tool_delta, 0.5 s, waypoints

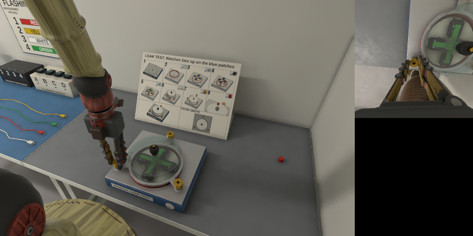R -207 518 459, 0 100 0, 97 0 -24, 26. Base. Camera 1393, -2 61 79, 100 3 0

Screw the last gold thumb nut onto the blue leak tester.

R501501500500500535474 B501499500
